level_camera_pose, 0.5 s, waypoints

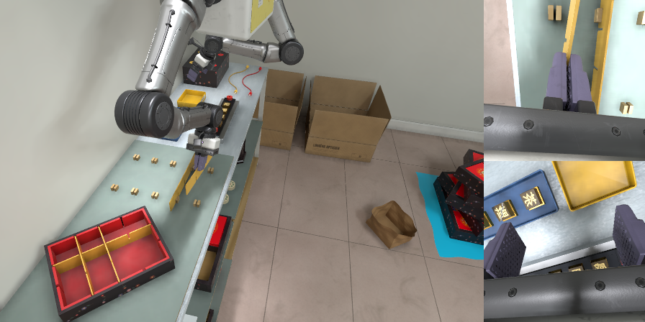R -169 642 1340, -43 89 14, 41 5 91, 94. L -108 707 785, -16 88 -45, -95 0 33, 2. Camera 835, 3 65 76, 100 -5 0
R458661585457589514541505591094 L473677446484588455405500533002

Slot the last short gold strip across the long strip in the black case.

R458660585 L461675429462588472441500581000
